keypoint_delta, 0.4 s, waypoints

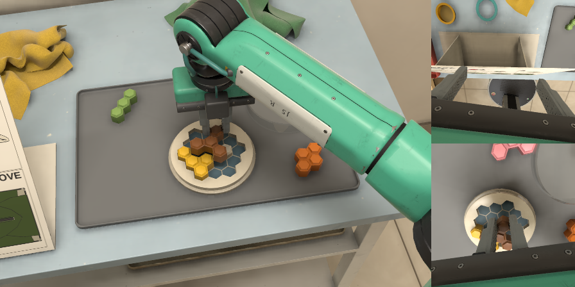R -18 645 463, 0 100 1, 99 0 13, 20. L -431 369 411, 0 100 0, 100 0 1, 110. Camera 701, -2 83 55, 100 3 0

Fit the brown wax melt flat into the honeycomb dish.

R500515500507501501491501499 L500500500500500500500500500
